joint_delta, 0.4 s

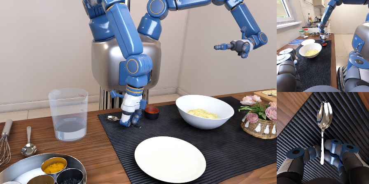R joints 3 72 -2 78 139 -39 77, 531 -167 19, -5 -9 -99, -70 71 -3, 5, tips 0 -14 108, 15 13 111, -15 14 110. L joints 52 52 3 75 43 97 -55, 425 369 257, 19 -97 -15, -98 -19 -2, 115, tips 0 72 116, 15 -71 117, -15 -71 117. Torso joints 240. Camera 1176 -426 411, -85 38 -36, 39 92 6

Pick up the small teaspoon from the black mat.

R500501500498500499499495t500504499i500496500m500496500 L500500500500500500501500
